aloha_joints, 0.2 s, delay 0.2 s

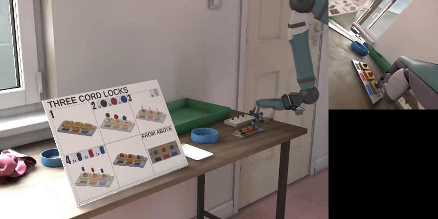R joints 2 55 139 -81 0, 511 2 35, 50 -2 -87, 86 -3 50, 0, tips 21 44 80, 17 48 125, 6 44 75. Torso joints 605. Base. Camera 551 1752 563, 18 -95 -27, -98 -18 0
[0.030, 0.962, 2.427, -1.418, 0.000, 0.00, 0.021, 0.044, 0.080, 0.017, 0.048, 0.125, 0.006, 0.044, 0.075, 0.605, 0.000, 0.000, 0.000]

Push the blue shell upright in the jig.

[0.033, 0.969, 2.418, -1.416, -0.002, 0.00, 0.021, 0.044, 0.080, 0.017, 0.049, 0.125, 0.006, 0.044, 0.075, 0.605, 0.000, 0.000, -0.001]
